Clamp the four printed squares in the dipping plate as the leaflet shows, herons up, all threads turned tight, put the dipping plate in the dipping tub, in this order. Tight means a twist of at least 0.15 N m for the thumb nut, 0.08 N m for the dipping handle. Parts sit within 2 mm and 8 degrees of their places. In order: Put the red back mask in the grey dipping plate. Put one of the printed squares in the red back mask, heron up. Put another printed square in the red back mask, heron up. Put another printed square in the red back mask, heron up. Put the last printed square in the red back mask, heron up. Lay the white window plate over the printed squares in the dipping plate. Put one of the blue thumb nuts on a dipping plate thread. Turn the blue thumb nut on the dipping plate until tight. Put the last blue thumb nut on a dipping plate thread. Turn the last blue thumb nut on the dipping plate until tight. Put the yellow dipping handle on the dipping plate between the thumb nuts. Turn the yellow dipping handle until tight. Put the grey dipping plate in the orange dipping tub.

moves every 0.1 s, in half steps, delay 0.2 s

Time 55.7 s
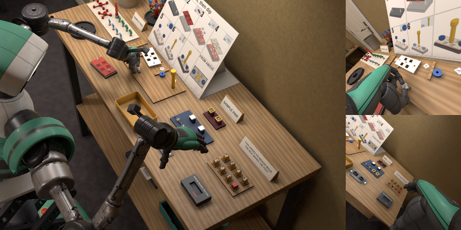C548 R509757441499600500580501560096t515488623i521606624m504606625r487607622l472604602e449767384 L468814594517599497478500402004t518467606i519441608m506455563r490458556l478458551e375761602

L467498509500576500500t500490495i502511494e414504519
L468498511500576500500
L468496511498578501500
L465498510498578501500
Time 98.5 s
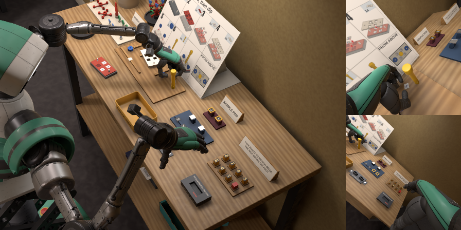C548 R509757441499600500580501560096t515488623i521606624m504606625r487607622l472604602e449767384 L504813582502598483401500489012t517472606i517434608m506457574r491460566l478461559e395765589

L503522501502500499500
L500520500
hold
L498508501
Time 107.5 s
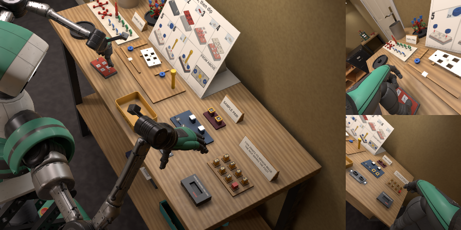C548 R509757441499600500580501560096t515488623i521606624m504606625r487607622l472604602e449767384 L445811605517599501508500400041t515492617i515414618m507457574r490460566l479461558e361743604

L577492523500576500500
L577492523499576498500
L577492523499574498500
L576494521499574498500e530518497
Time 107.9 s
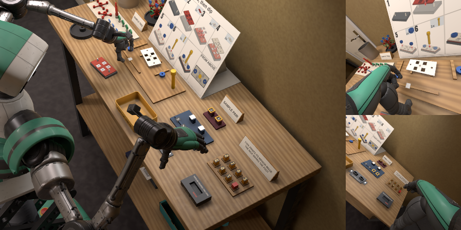C548 R509757441499600500580501560096t515488623i521606624m504606625r487607622l472604602e449767384 L461809609515599492457499410041t515491617i515415618m507457574r490460566l479461559e360745604

L574494520499574498500e539524495
L563496517498568496500e541530494
L551502514498560496500
L538508511499538498500
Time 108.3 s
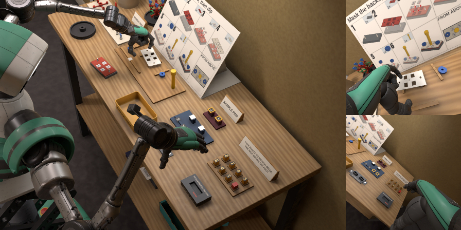C548 R509757441499600500580501560096t515488623i521606624m504606625r487607622l472604602e449767384 L477807614508599485415499448041t515491617i515415618m507457574r490460566l479461559e368751604

L526516508
L512512503
L504504500
hold
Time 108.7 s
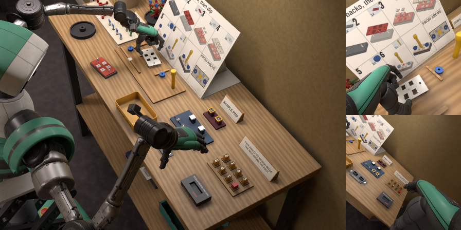C548 R509757441499600500580501560096t515488623i521606624m504606625r487607622l472604602e449767384 L483809616506599484407499463041t515491617i515415618m507457574r490460566l479461559e373755602

hold
hold
L499514498499498498500
L498526496
L498532496
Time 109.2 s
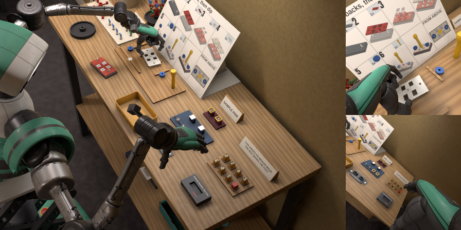C548 R509757441499600500580501560096t515488623i521606624m504606625r487607622l472604602e449767384 L483809616506598484407500463041t515491617i515415618m507457574r490460566l478461559e374756602

L499526498
L499524498
L500520500
L500512500
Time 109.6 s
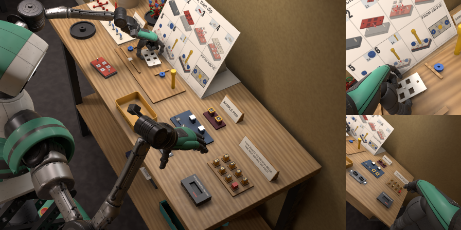C548 R509757441499600500580501560096t515488623i521606624m504606625r487607622l472604602e449767384 L483815615507598484407500462041t515491617i515415618m507457574r490460566l479461559e374758602

hold
hold
L500508500t499498497i500503496
L500504500t500495493i501505493
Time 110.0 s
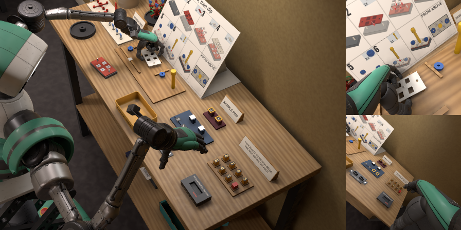C548 R508757441499600500580501560096t515488623i521606624m504606625r487607622l472604602e449767384 L483816615507598484408500462041t515491617i515415618m507457574r490460566l479461559e374759602

Lt500495493i501505493
Lt501496494i501504494
L499498498t500500501i499500500
Lt500496502i500504501m500500498r500500499l500500499
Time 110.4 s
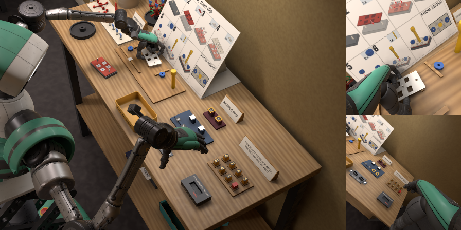C548 R509757442499600500580501560096t515488623i521606624m504606625r487607622l472604602e449767384 L483817615507598484407500462033t515487610i516420611m507457574r490460566l479461559e374759602

Lt500491501i501510500m500500497r500500497l501500497
Lt501487499i502513498m500500497
L500500500m500500497r500500497l501499497
Lt501488498i502511497m500500497r500500497
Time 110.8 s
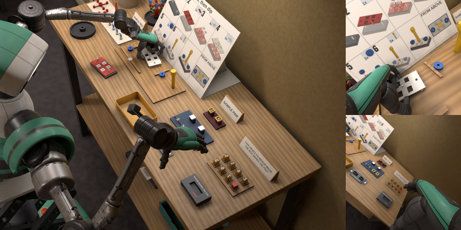C548 R509757441499600500580501560096t515488623i521606624m504606625r487607622l472604602e449767384 L483817615507598484407500462031t515485611i515421611m507457572r490460564l479461557e374759602

Lt500488497m500500497r500500497l500499498
Lm500500497r500500497l500500498
Lm500500497r500499497l500499498
hold
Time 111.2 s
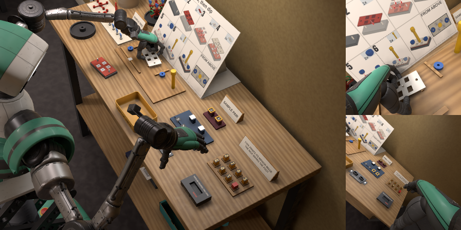C548 R509757441499600500580501560096t515488623i521606624m504606625r487607622l472604602e449767384 L483817615507598484408500462031t515485611i516421611m507456568r490460561l479460554e374759602

Lt501489498i501512497m500500497r500499498l500499498
L500494500
L500488500
L500482500m500499499r500499499l500499499
L497476499
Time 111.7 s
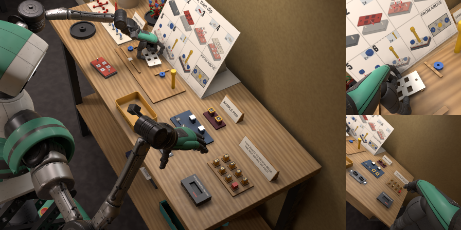C548 R509757441499600500580501560096t515488623i521606624m504606625r487607622l472604602e449767384 L483817615507598484407500462031t515485611i515421611m507456564r490459558l478459552e374759602

L487468500500498500500e488474503
L471462498500494500500m500499499r500499499e467470509
L442466494500488500500e440472517
L413476490499484503500e413478521
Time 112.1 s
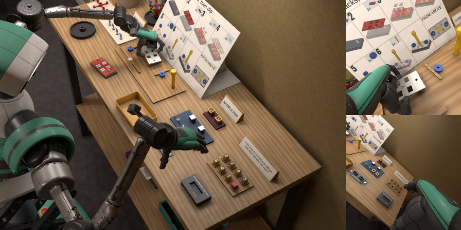C548 R509757441499600500580501560096t515488623i521606624m504606625r487607622l472604602e449767384 L482812615507598484408500462031t515485611i515421611m507456563r490458557l478458551e373756603

L396482490499482503500e400478518
L390482488499480503500e393486513
L390482488496480502500e393494507
L393484489497480504500e394506501
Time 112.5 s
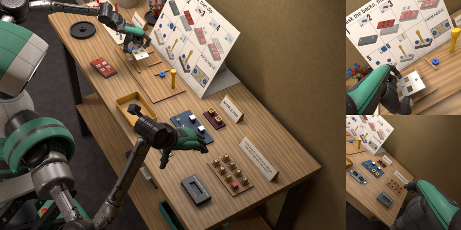C548 R509757441499600500580501560096t515488623i521606624m504606625r487607622l472604602e449767384 L467807613508598484412500452032t515485611i515421611m507455562r490458556l478458551e357751606

L403484491497482504500e408510493
L416486491499486503500e424512489
L439490493499490503500
L460496495499494503500
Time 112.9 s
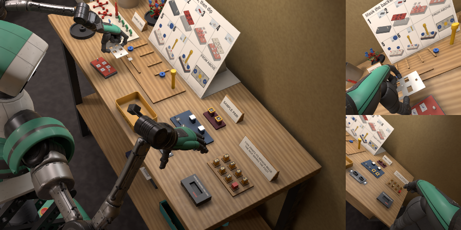C548 R509757441499600500580501560096t515488623i521606624m504606625r487607622l472604602e449767384 L445804611510598484420498440032t515485611i515421611m507455562r490458556l478458551e335752607

L481496498499496503500
hold
hold
hold
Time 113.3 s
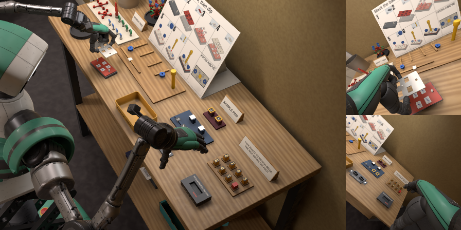C548 R509757441499600500580501560096t515488623i521606624m504606625r487607622l472604602e449767384 L436802609510598484423498436032t515485611i515421611m507455562r490458556l478458551e327754605

hold
L496514486497500499500
L493530470496500497500
L492542460496500495500
L494542459496498495500
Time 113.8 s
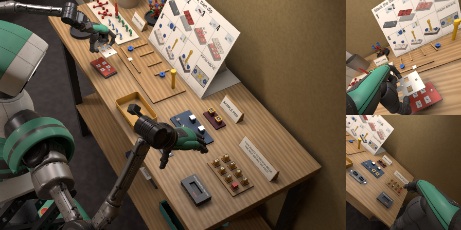C548 R509757441499600500580501560096t515488623i521606624m504606625r487607622l472604602e449767384 L436803609510598483423497436032t515485611i515421611m507455562r490458556l478458551e327754605

L494538469
L496532482497500499500
L499520494
hold
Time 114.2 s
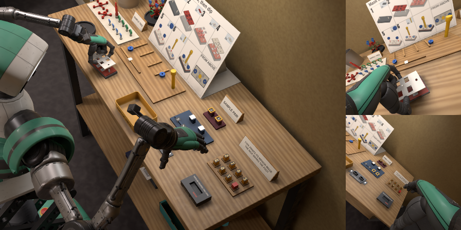C548 R509757441499600500580501560096t515488623i521606624m504606625r487607622l472604602e449767384 L435812601513597481424497435032t515485611i515421611m507455562r490458556l478458551e325757605

hold
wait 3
L499500498
L499502498
L499504498
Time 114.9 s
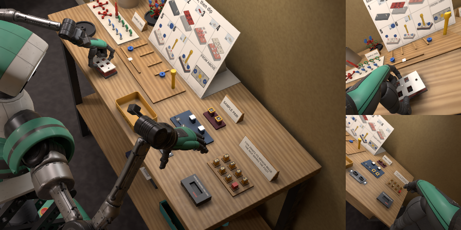C548 R509757441499600500580501560096t515488623i521606624m504606625r487607622l472604602e449767384 L434814600513597480424497436032t515485611i515421611m507455562r490458556l478458551e325757605

L500504500
L500506500
L500506500
L497508499
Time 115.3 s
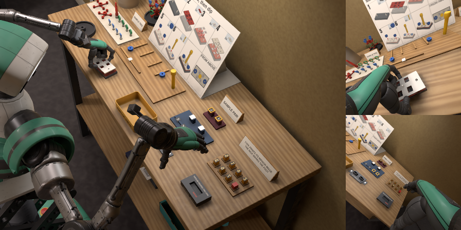C548 R509757441499600500580501560096t515488623i521606624m504606625r487607622l472604602e449767384 L435815600513597480424497436032t515485611i515421611m507455562r490458556l478458551e325757605

L497508499
hold
L499508498
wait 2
L497498499
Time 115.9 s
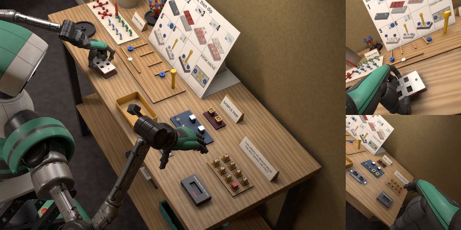C548 R509757441499600500580501560096t515488623i521606624m504606625r487607622l472604602e449767384 L435815600513597480424497436032t515485610i515422611m507455562r490458556l478458551e325758606

L497490499
L500482500
L501474502
L500466504
L502460513e496486500
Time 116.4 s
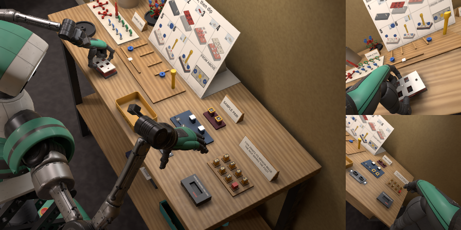C548 R509757441499600500580501560096t515488623i521606624m504606625r487607622l472604602e449767384 L434814600512597480424497435032t515485611i515422611m507455562r490458556l478458551e325757605

L506464531500498500500e500488500
L508472545497498499500e503492501
L507480543e503496501
L505484533e502496499
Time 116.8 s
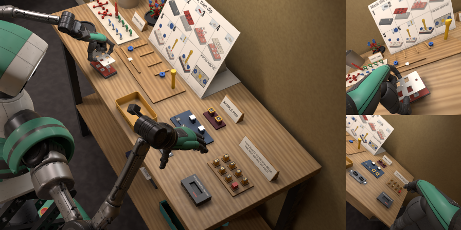C548 R509757441499600500580501560096t515488623i521606624m504606625r487607622l472604602e449767384 L435807603513597480424497435032t515485611i515422611m507455562r490458556l478458551e325755605

L501492515e501498497
L500496504
hold
hold
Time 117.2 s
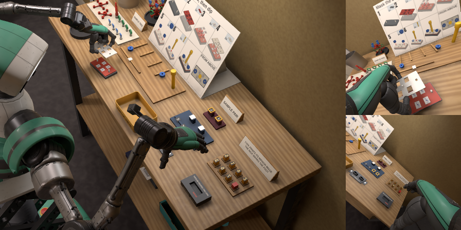C548 R509757441499600500580501560096t515488623i521606624m504606625r487607622l472604602e449767384 L436804610513597479424496435032t515485611i515422611m507455562r490458556l478458551e325755605

hold
L497514484502500499500
L495526467
L495536456504500498500
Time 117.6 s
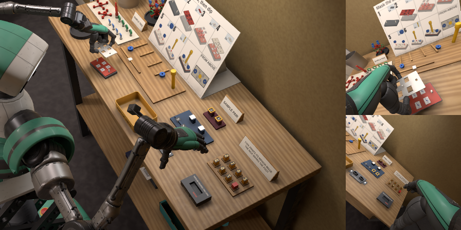C548 R509757441499600500580501560096t515488623i521606624m504606625r487607622l472604602e449767384 L436804609513597479424497435032t515485611i515422611m507455562r490458556l478458551e325755605

L496536458t502488498i501511498r499499500
L496536469
L497530484
L498518492
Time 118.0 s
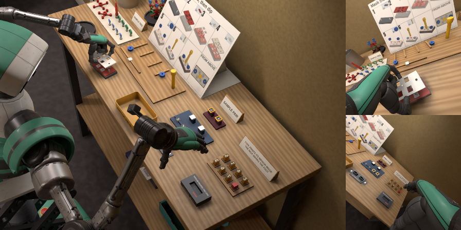C548 R509757441499600500580501560096t515488623i521606624m504606625r487607622l472604602e449767384 L435811601514597481424498435032t515485611i515421611m507455562r490457556l478458551e325756605

L499506498
hold
hold
hold
L499500498503502501500
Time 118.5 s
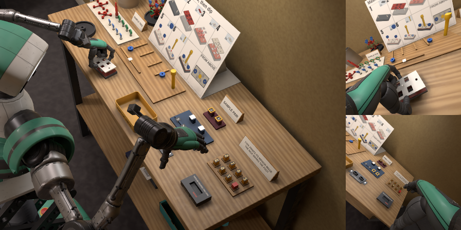C548 R509757441499600500580501560096t515488623i521606624m504606625r487607622l472604602e449767384 L435814600514597481424498435032t516485611i515421611m507455562r489457556l478458551e325757605

hold
L499502498502502499500
L498504501
L498506501
L500506500
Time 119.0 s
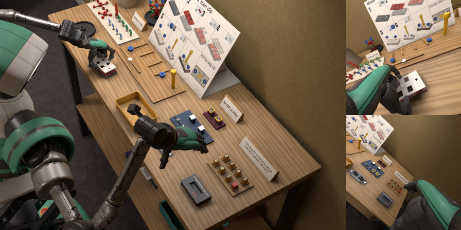C548 R509757441499600500580501560096t515488623i521606624m504606625r487607622l472604602e449767384 L435814600514597482423499436032t516485611i515421611m507455562r489457556l478458551e325757605

L500506500
L500506500
L500504500
L499502498
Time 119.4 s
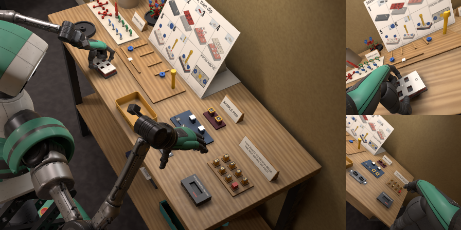C548 R509757441499600500580501560096t515488623i521606624m504606625r487607622l472604602e449767384 L435816600514597482423499436032t516485611i515421611m507455562r489457556l478458551e325758605

hold
hold
hold
L500506500
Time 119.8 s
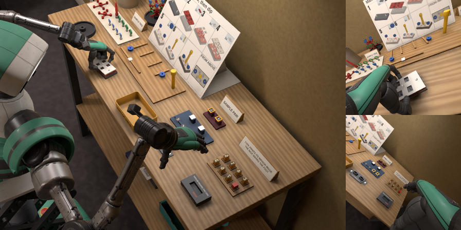C548 R509757441499600500580501560096t515488623i521606624m504606625r487607622l472604602e449767384 L434817600514597482423499436032t516485611i515421611m507455562r489457556l478458551e325758605

L500510500
L500510500t500489497
hold
hold
hold
